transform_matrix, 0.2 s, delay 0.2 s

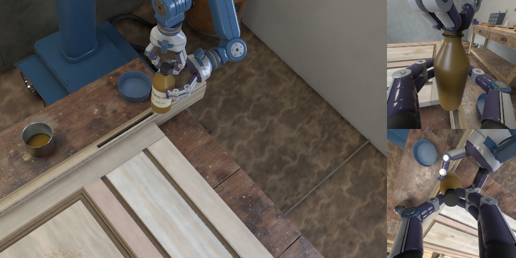R 608 -149 307, 5 2 -100, 82 58 5, 18, tips 0 -20 144, 12 14 145, -12 16 146. L 613 -147 226, -16 -97 -18, -98 17 -6, 55, tips 0 36 145, 12 -36 146, -12 -35 146. Camera 1161 -731 1315, -30 43 -85, 65 75 15
right matrix: -0.576 0.816 0.050 0.608 0.817 0.576 0.019 -0.149 -0.013 0.052 -0.999 0.307; gripper: 0.018; thumb: 0.000 -0.020 0.144; index: 0.012 0.014 0.145; middle: -0.012 0.016 0.146
left matrix: -0.084 -0.984 -0.159 0.613 -0.169 0.172 -0.971 -0.147 0.982 -0.055 -0.181 0.226; gripper: 0.055; thumb: 0.000 0.036 0.145; index: 0.012 -0.036 0.146; middle: -0.012 -0.035 0.146

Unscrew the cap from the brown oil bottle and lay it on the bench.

right matrix: -0.995 0.081 0.051 0.608 0.082 0.996 0.019 -0.151 -0.049 0.023 -0.999 0.309; gripper: 0.003; thumb: 0.000 0.011 0.126; index: 0.012 -0.011 0.133; middle: -0.012 -0.010 0.133
left matrix: -0.088 -0.983 -0.160 0.613 -0.169 0.173 -0.970 -0.147 0.982 -0.058 -0.181 0.225; gripper: 0.040; thumb: 0.000 -0.002 0.130; index: 0.012 -0.004 0.137; middle: -0.012 -0.004 0.137
